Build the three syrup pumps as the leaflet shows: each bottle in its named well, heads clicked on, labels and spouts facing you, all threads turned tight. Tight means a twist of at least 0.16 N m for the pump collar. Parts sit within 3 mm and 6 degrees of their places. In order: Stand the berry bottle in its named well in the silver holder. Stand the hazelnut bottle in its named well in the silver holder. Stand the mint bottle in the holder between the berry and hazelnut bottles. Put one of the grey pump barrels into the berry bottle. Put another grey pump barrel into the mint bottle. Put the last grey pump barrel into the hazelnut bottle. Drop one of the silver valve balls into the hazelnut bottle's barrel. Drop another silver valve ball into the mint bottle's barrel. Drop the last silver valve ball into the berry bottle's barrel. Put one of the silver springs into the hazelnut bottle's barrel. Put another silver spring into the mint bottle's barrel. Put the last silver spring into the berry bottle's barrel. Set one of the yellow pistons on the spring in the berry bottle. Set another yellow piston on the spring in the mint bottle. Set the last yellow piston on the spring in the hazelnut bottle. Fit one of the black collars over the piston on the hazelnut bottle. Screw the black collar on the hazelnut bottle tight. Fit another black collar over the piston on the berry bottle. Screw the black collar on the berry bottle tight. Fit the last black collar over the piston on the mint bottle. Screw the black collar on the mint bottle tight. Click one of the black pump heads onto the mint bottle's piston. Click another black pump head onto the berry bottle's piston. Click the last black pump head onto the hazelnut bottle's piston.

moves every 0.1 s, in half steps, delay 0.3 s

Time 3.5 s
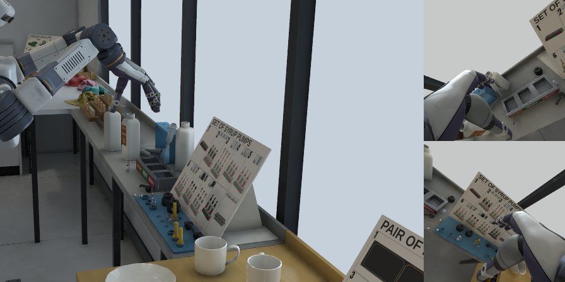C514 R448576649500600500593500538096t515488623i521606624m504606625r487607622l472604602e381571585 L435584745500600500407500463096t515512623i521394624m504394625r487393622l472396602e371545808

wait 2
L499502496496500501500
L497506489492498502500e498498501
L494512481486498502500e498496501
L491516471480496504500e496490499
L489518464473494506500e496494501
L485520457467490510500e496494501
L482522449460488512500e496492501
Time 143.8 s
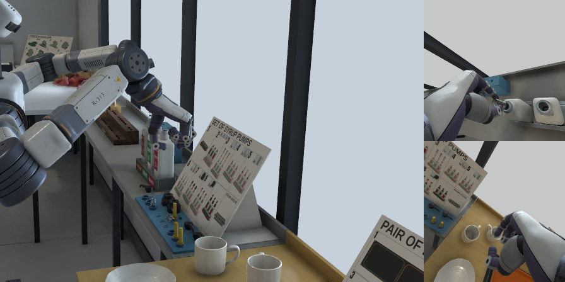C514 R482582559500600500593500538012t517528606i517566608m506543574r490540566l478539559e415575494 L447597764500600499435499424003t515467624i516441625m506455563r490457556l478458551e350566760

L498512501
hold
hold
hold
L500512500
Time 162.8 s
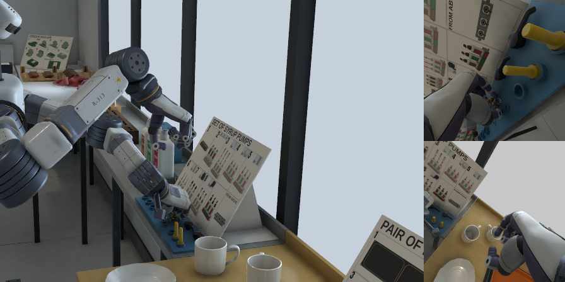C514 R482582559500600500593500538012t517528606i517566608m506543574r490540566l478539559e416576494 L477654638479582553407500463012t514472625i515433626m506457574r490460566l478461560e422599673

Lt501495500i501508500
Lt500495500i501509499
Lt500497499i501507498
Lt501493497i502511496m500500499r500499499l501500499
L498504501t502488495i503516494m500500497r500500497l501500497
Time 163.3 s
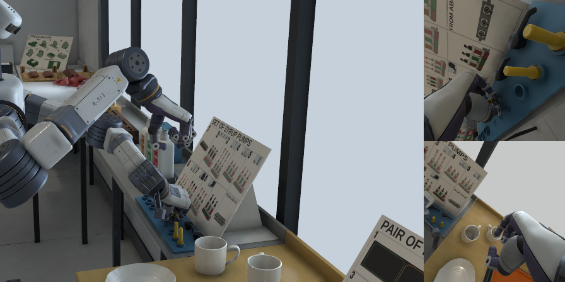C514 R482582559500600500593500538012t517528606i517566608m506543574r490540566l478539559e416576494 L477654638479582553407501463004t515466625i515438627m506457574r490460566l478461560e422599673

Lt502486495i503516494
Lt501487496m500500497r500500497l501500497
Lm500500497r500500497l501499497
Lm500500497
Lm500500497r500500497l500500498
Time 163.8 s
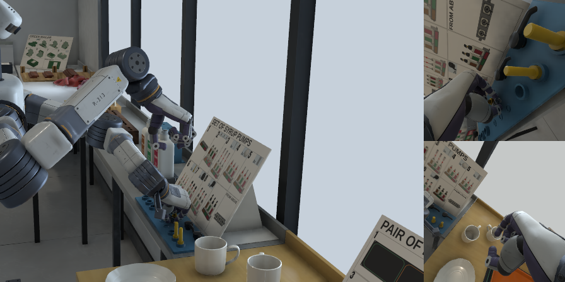C514 R482582559500600500593500538012t517528606i517566608m506543574r490540566l478539559e416576494 L477654638479582554407501463002t515465624i515439626m506457571r490460563l479461557e422599673

Lm500500497l500500498
L498502499m500500497r500499497l500500498
L493492498
L491476497m500500497l500499499
L492452500498500499500t501489497i501513496m500499498r500499499l500499499
L496432507496500499500t501493498i501509497
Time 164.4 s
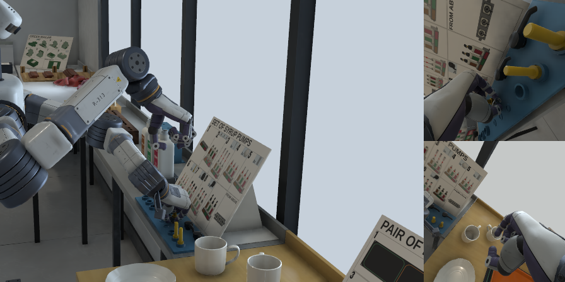C514 R482582559500600500593500538012t517528606i517566608m506543574r490540566l478539559e416576494 L477654638479582554407501463002t515465624i516440626m507456566r490460558l479460553e422599673

L496414522491504497500t501494498i501507498m500499500r499498500l500499500
L495404537486506496500m500500501r499499501l500500501e505440578
L493398546481508493500t501492498i501508498m500500502e502414589
L492394548479508494500t501490498i501509498m500500501e496390591
L492394548479508494500t501489497i501511497r500500499l500500499e484390586
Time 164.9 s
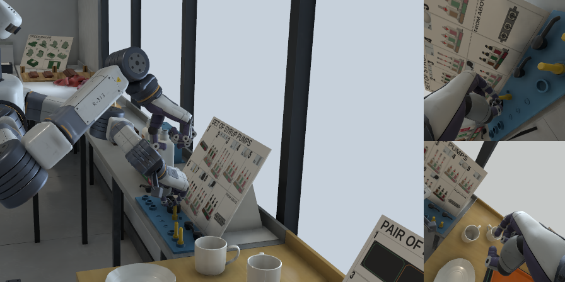C514 R482582559500600501593500538012t517528606i517566608m506543574r490540566l478539559e416576494 L476640640481585550407501464004t515467624i516440626m507455563r490458557l478459552e423594679

L492396548479508494500t501488496i502512496m500500499r500499499l500499499e473392583
L492398548479508494500t501490497i502511496m500500498r500499498e463396578
L491398553477510494500t501492498i501510497m500500499r500499499e456418582
L488412564470512492500t501493498i501508498e444462605
L487428581460516491500t501492498m500500501r500500501e428500628
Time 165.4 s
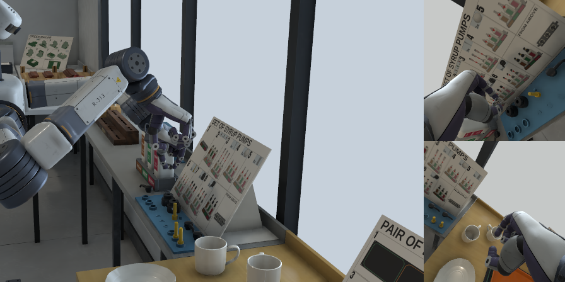C514 R482582559500600500593500538012t517528606i517566608m506543574r490540566l478539559e416576494 L474617651489592538405501470003t515466624i515440626m507455564r490458557l478459552e421570701

L486452598451520490500t501491497i501509497e412542644
L484480605447522491500t502489497i502511497
L485496609445522492500t502488496i502512496m500500499r500500499
L486500607444522494500t501487496i502513496
L486502605443522497500t501486496i502514495
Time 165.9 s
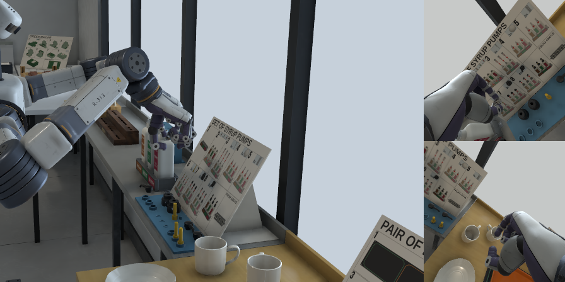C514 R482582559500600501593500538012t517528606i517566608m506543574r490540566l478539559e416576494 L471597669500600506401501484003t515466624i515440626m507456564r490457557l478458552e405562728

L488504604443522498500l501500499
L489504608443522498500m500499500
L488504612444522500500
L488506612444522502500
L488506610447522504500
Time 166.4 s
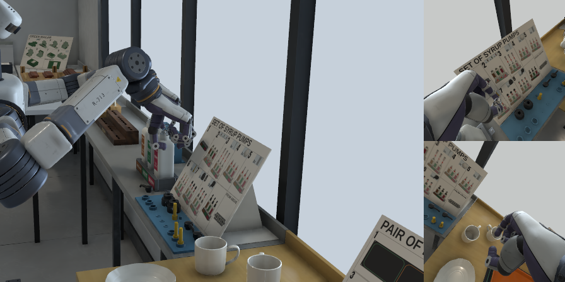C514 R482582559500600501593500538012t517528606i517566608m506543574r490540566l478539559e416576494 L468597693500591459400502502003t515466624i516441626m507455563r490457556l478458551e378581752

L490506597454520506500
L491504580462516505500e512518492
L493504554474512504500e515506493
L496502535484508503500t501488496i502512496
L498500515t501492498i501508498
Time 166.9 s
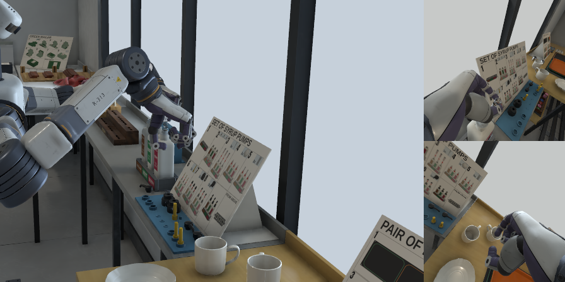C514 R482582560500600501593500538012t517528606i517566608m506543574r490540566l478539559e416576494 L464597716490568427402504517003t515466624i516440626m507455563r490457556l478458551e369594755

L499500504498502501500t501493498i501507498m500501501r500500501l500500501
Lm500501502l500501502
Lr500501502
hold
R498502507500496500500
R496506520500492500500
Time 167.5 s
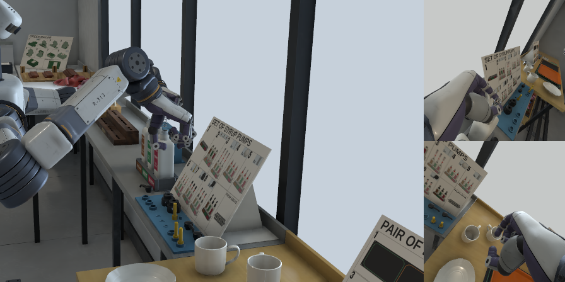C514 R482582559500600500593500538012t517528606i517566608m506543574r490540566l478539559e416576494 L463597724484557420403504523003t515466624i515440626m507456564r490457557l478459552e371595754

R492512542500486500500
R486518565500480500500
R482524585500472500500 L500500500
R480528600500466500500
R478530605500464500500
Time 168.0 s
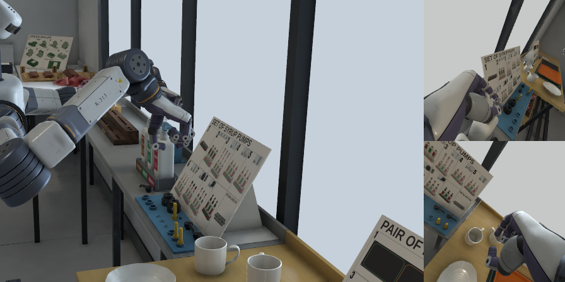C514 R481583563500600501591500543012t517528606i517566608m506543574r490540566l478539559e417576495 L463597724484557420403504523003t515466624i515440626m507456565r490458558l478459553e371595754

R476532608500464500500
R476532608502464499500
R478530607502464499500e556482541
R479530609502464499500
R478530607500464500500
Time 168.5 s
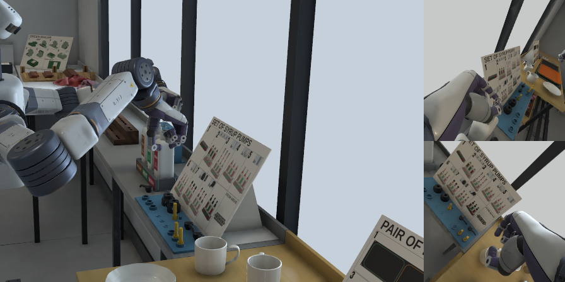C514 R476590590500600500574500568012t517528606i517566608m506543574r490540566l478539559e428573501 L463597724484557420403504523003t515466624i515440626m507456565r490458558l478459553e371595754

R478530607500464500500
R478530607502464499500
R478530607502466499500e561492576
R478530605502466499500
R478530607500464500500
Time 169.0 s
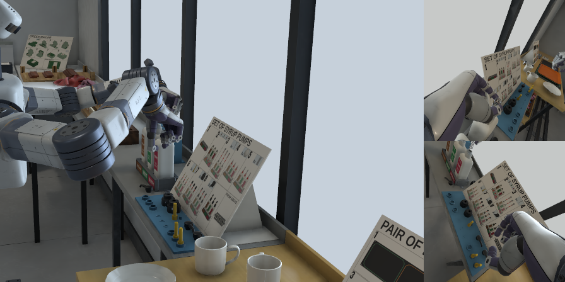C514 R471597614500600499552501586012t517528606i517566608m506543574r490540566l478539559e444569514 L463597724484557420403504523003t515466624i515440626m507456565r490458558l478459553e371594754

R476532608500464500500
R478530601502466499500
R480526592502470499500
R484520572502476499500e524504566
R490512549500484500500
